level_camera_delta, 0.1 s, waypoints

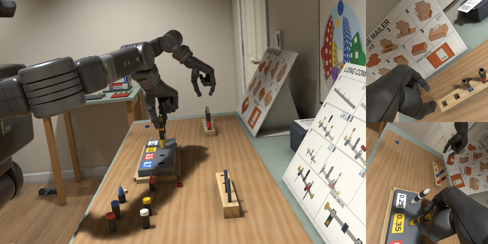R -90 251 1032, 0 100 -1, 43 1 90, 11, tips 15 28 124, 15 65 126, 6 43 73, -10 40 63, -22 40 57. L 58 232 1351, 0 100 0, -100 0 0, 13, tips 15 -27 125, 15 -67 125, 6 -43 74, -10 -40 66, -21 -39 60. Base. Camera 371, -2 24 97, 100 10 0

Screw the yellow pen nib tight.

R500501500500408501500t500500500i500500500m500500500r500500503l501500501 L500500500500501500499t500500500i500501500m500500500r500499499l500500499 B500499500
